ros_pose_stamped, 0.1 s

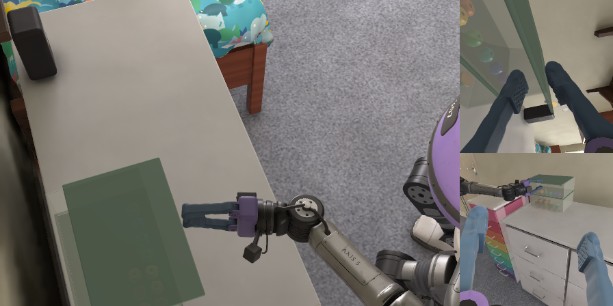R 421 -121 1190, 17 98 -7, 92 -19 -34, 100. L 553 552 1049, 91 41 0, 0 0 100, 22. Camera 287 966 2109, 21 -46 -86, -90 -43 1
right_pose: {position: {x: 0.4212, y: -0.1213, z: 1.1898}, orientation: {x: -0.632, y: -0.368, z: -0.440, w: 0.521}}
right_gripper: {position: 0.1000}
left_pose: {position: {x: 0.5533, y: 0.5519, z: 1.0487}, orientation: {x: 0.383, y: 0.594, z: 0.595, w: 0.383}}
left_gripper: {position: 0.0220}

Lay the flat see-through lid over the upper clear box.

right_pose: {position: {x: 0.4213, y: -0.1212, z: 1.1897}, orientation: {x: -0.632, y: -0.368, z: -0.440, w: 0.521}}
left_pose: {position: {x: 0.5510, y: 0.5473, z: 1.0490}, orientation: {x: 0.384, y: 0.595, z: 0.594, w: 0.382}}
